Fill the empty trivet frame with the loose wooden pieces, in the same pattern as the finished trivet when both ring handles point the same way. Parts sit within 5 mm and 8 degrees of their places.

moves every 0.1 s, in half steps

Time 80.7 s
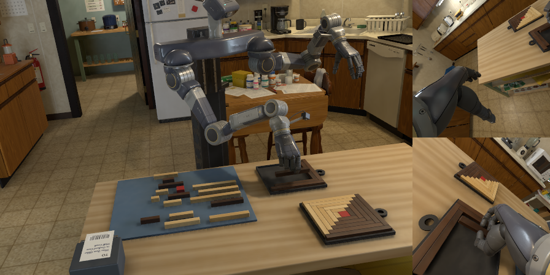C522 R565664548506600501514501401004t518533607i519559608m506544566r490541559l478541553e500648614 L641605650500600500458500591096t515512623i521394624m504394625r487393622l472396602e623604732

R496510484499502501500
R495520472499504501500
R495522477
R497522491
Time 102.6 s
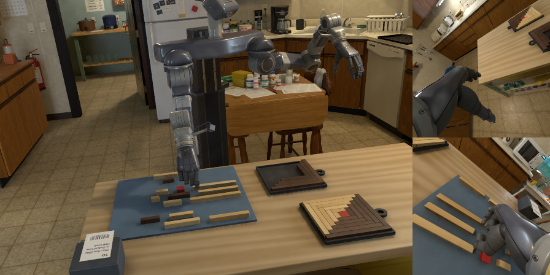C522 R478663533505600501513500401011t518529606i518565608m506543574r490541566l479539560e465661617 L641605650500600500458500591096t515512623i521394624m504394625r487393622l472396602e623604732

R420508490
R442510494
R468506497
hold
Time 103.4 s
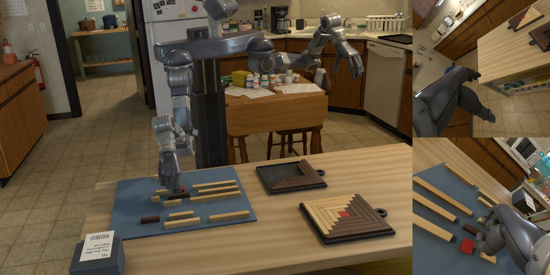C522 R462666531504600501513500401011t518529606i518565608m506543574r490541566l479539560e462661617 L641605650500600500458500591096t515512623i521394624m504394625r487393622l472396602e623604732

R503526503500502500500
R499518501
R499512501
R499506501
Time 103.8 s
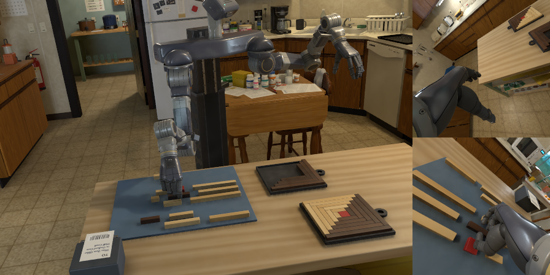C522 R462671531504600501512500401011t518529606i518565608m506543574r490541566l479539560e462663619 L641604650500600500458500591096t515512623i521394624m504394625r487393622l472396602e623604732

hold
R499500501
Rt500504500i500496500
Rt500505500i500495500
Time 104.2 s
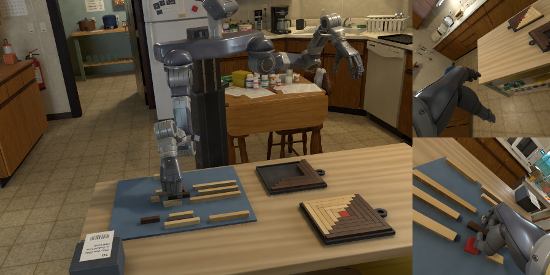C522 R463671531504600501512500401008t518530606i518564608m506543574r490541566l479539560e462663620 L641604650500600500458500591096t515512623i521394624m504394625r487393622l472396602e623604732

Ri501495500
Ri501495500
Ri501495500
Rt500498499i500499499
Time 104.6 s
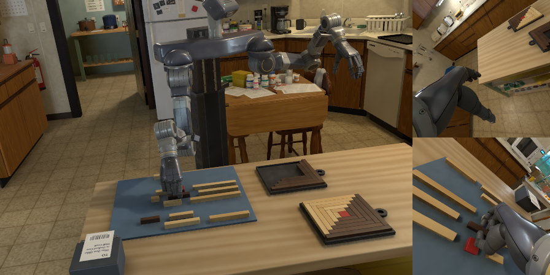C522 R463671531504600501512500401004t518532607i519559609m506543574r490541566l479539560e462663619 L641605650500600500458500591096t515512623i521394624m504394625r487393622l472396602e623604732

Rt500501498i500498498m500500498r500500497l500500498
Rm500500497l501500497
Rt500503499i500496499m500500497
Rm500500497r500500497l501501497
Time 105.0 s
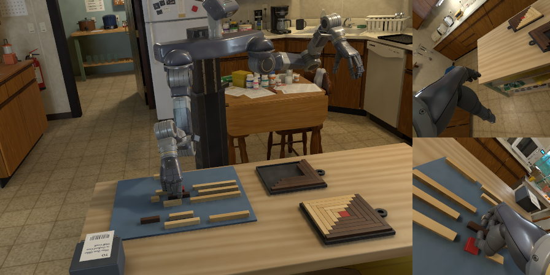C522 R463671531504600501512500401004t518532606i518559608m507543571r491540563l479539557e462663620 L641605650500600500458500591096t515512623i521394624m504394625r487393622l472396602e623604732

Rm500500497
Rm500500497r500500497l500500498
Rm500500497r499501498l500501498
R499498501
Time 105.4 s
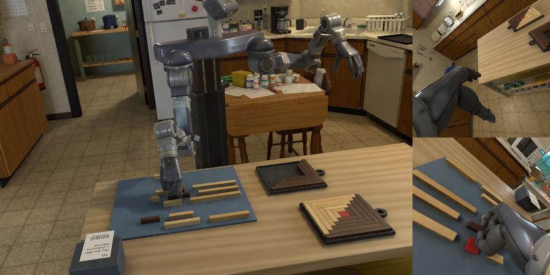C522 R463671531504600501512500401004t518532607i518559608m507543567r490541560l479540554e462663619 L641605650500600500458500591096t515512623i521394624m504394625r487393622l472396602e623604732

R499492501
R499484501
R499472501
R503466503500498500500
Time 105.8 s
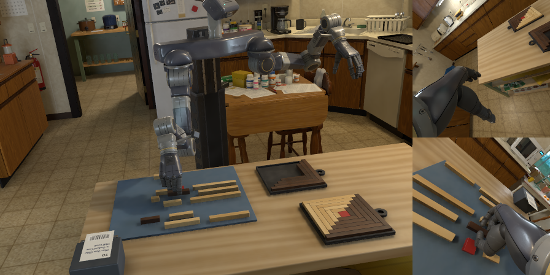C522 R463667531504600501512500401004t518532607i518559608m507543567r490541560l479541554e462662618 L641604650500600500458500591096t515512623i521394624m504394625r487393622l472396602e623604732

R524472508500488500500
R552480515500476500500
R584484523500462500500
R609486529501452499500
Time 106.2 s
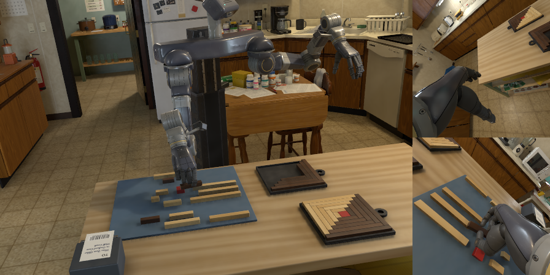C522 R474663534504600501529500404004t518532607i518559608m507543567r490541560l479541554e464661616 L640604650500600500458500591096t515512623i521394624m504394625r487393622l472396602e623604732

R621488533501448499500
R621490533501448499500
R621494533501448499500
R621496533501448499500
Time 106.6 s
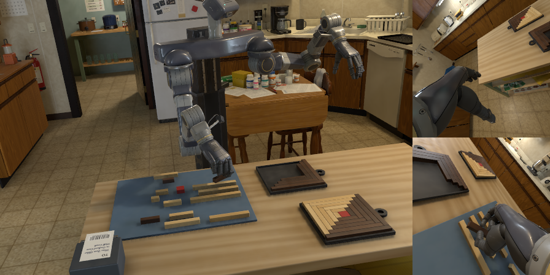C522 R505661543502600504568501427004t518532607i518559608m507543567r490541560l479541554e469660614 L641605650500600500458500591096t515512623i521394624m504394625r487393622l472396602e623604732

R618496533500448497500
R618498533500448497500
R621500533501448499500
R621500533501448499500
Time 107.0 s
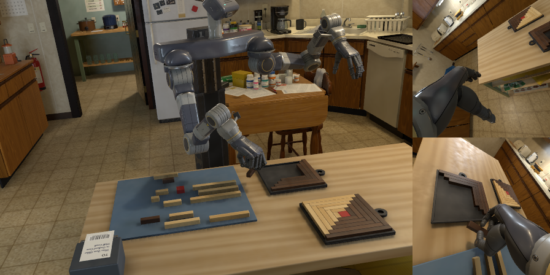C522 R532661550501600506592502460004t518532607i518559608m507543567r490541560l479541554e476655609 L641605650500600500458500591096t515512623i521394624m504394625r487393622l472396602e623604732

R618502533500448497500
R616504531500448497500
R611506531500452497500
R599508528500456497500
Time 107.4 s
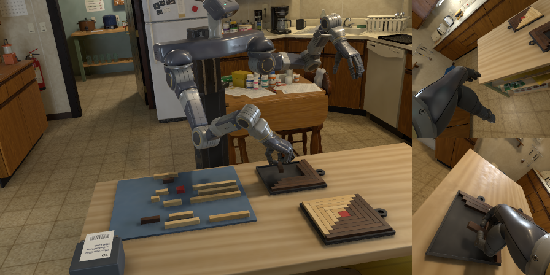C522 R558662557499600506600501498004t518532607i518559608m507543567r490541560l479541554e486647604 L641605650500600500458500591096t515512623i521394624m504394625r487393622l472396602e623604732

R577510521500466497500
R553510516499476499500
R527506508499488499500
hold
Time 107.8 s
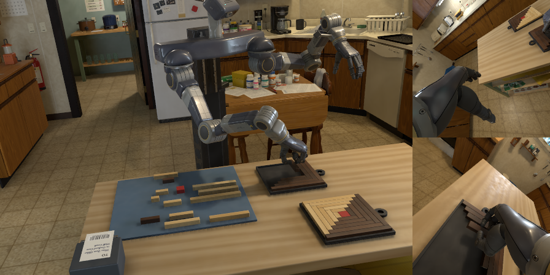C522 R568664560498600506599501514004t518532607i518559608m507543567r490541560l479541554e494641601 L641605650500600500458500591096t515512623i521394624m504394625r487393622l472396602e623604732

hold
hold
hold
hold
R511512500499500499500
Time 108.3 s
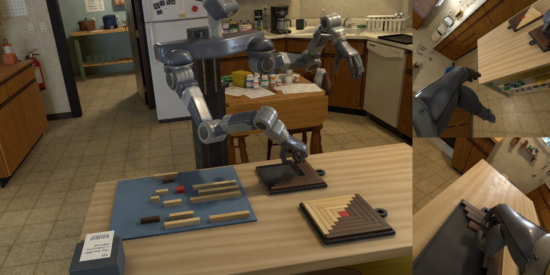C522 R568664560499600506599501513004t518532607i518559608m507543567r490541560l479541554e494641602 L641605650500600500458500591096t515512623i521394624m504394625r487393622l472396602e623604732

R523524504
R517526503
R506522500
R501516499
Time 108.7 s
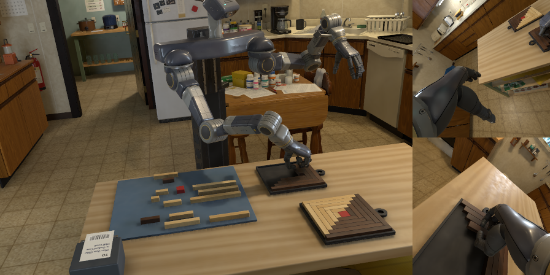C522 R572670560499600506599500513004t518532607i518559608m507543567r490541560l479541554e495641603 L641605650500600500458500591096t515512623i521394624m504394625r487393622l472396602e623604732

R503508497
R504502496
R504500496t500502499i501497498r500500499
Rt499501500i500499500r500500499
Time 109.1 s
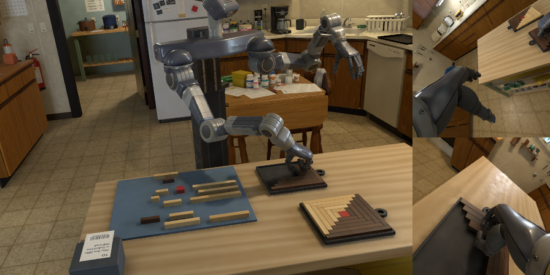C522 R573671559499600506599500513004t518532607i518559608m507543567r490541560l479541554e496640602 L641604650500600500458500591096t515512623i521394624m504394625r487393622l472396602e623604732

Rt500499500i500501500r500500501
Rt499498500i499503500r500500501
Rt499496499i499504500
Ri499505501
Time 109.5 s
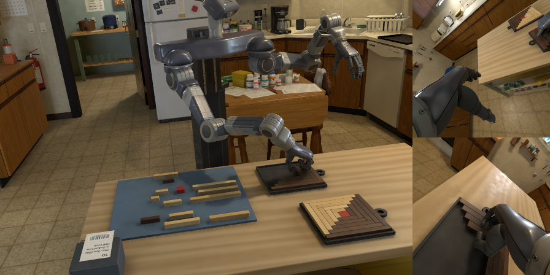C522 R573671559499600505599500513007t517530607i518561608m507543567r490541560l479541554e496640602 L641605650500600500458500591096t515512623i521394624m504394625r487393622l472396602e623604732

Rt500498500
Ri500503500
hold
Ri500502500
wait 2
R499490501i499501501
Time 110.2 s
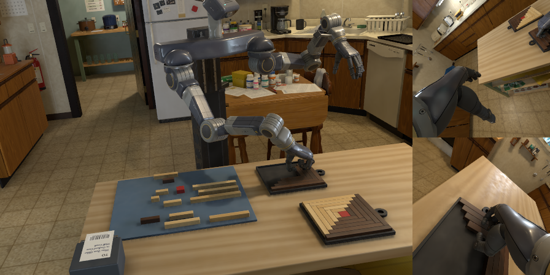C522 R573671559499600505599500513011t517528607i518565608m507543567r490541560l479541554e496640602 L641605650500600500458500591096t515512623i521394624m504394625r487393622l472396602e623604732

R494480500500502500500
R475478491500508500500t500501500i500501500m500500503r500500502l500500502
R447484478500516500500i500500499m500500505r500499503l500500503
R418486464500526500500m500500506r500499504
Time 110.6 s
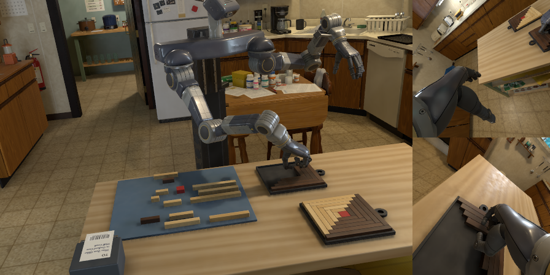C522 R568667557499600505600500507011t517529607i517566608m507543569r490541562l478541555e493641602 L641605650500600500458500591096t515512623i521394624m504394625r487393622l472396602e623604732

R397486454499534499500i500499500r500499503
R387488452500538500500r500500502l500500502
R387490452501538501500m500500501r500500502
R387490449500536500500
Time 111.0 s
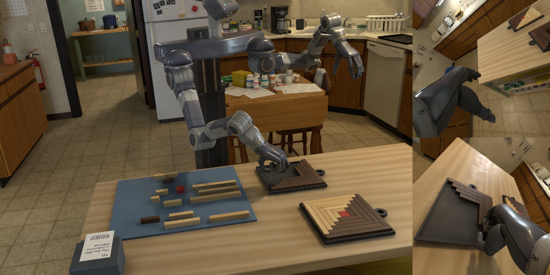C522 R544665546501600505598500479010t517529607i517565608m507543573r490540565l478541558e481649603 L640604650500600500458500591096t515512623i521394624m504394625r487393622l472396602e623604732

R387492449500536500500l500499501
R389494451500538500500
R389494451500538503500
R389494451500536503500
